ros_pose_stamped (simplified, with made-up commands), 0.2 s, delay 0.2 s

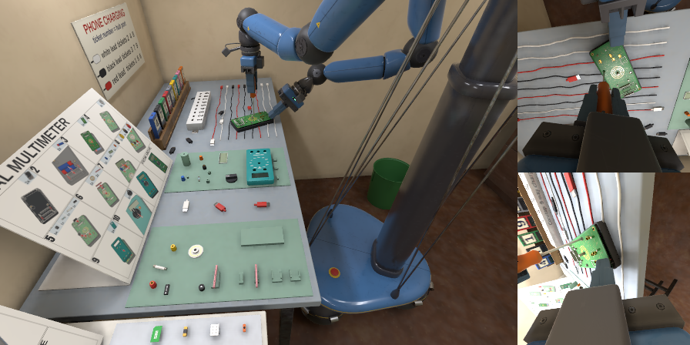R 450 -113 31, 68 34 -66, -59 -29 -76, 0. L 530 -115 130, 0 0 -100, -11 99 0, 23. Base. Camera 153 751 509, 30 -70 -65, -93 -36 -4
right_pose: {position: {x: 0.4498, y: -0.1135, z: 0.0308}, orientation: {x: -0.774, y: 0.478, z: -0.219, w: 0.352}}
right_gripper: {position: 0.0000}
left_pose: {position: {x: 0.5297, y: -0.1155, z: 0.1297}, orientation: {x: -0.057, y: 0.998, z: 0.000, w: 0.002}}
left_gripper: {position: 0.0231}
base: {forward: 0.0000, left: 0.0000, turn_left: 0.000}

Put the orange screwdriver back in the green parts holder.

right_pose: {position: {x: 0.4487, y: -0.1136, z: 0.0277}, orientation: {x: -0.778, y: 0.480, z: -0.213, w: 0.345}}
right_gripper: {position: 0.0005}
left_pose: {position: {x: 0.5354, y: -0.1000, z: 0.1650}, orientation: {x: -0.123, y: 0.992, z: -0.001, w: 0.006}}
left_gripper: {position: 0.0000}
base: {forward: 0.0000, left: -0.0001, turn_left: 0.000}
